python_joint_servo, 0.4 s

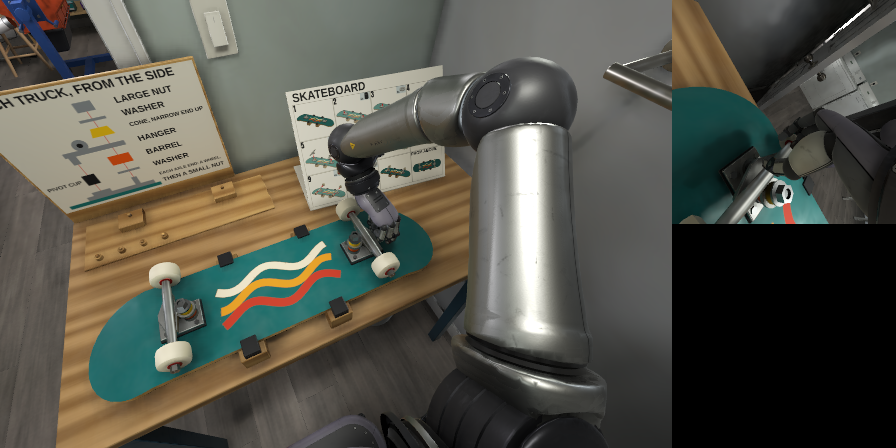R joints 129 29 15 89 139 86 1, 420 -275 125, 0 0 -100, -96 -28 0, 18, tips 13 18 104, 13 61 105, 5 36 62, -8 34 55. Torso joints 790. Base. Head -25 52. Camera 119 -34 636, 56 -26 -79, -42 -91 0
arm.servo_j([2.259, 0.510, 0.271, 1.562, 2.427, 1.496, 0.020])
arm.gripper.move(0.018)
arm.move_thumb(0.013, 0.018, 0.104)
arm.move_index(0.013, 0.061, 0.105)
arm.move_middle(0.005, 0.036, 0.062)
arm.move_ring(-0.008, 0.034, 0.055)
torso.move(0.790)
base.move(0.000, 0.000, 0.000)
head.move(-0.435, 0.906)

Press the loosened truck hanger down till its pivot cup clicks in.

arm.servo_j([2.225, 0.505, 0.276, 1.548, 2.422, 1.476, 0.021])
arm.move_index(0.013, 0.060, 0.105)
arm.move_middle(0.005, 0.037, 0.061)
arm.move_ring(-0.008, 0.034, 0.054)
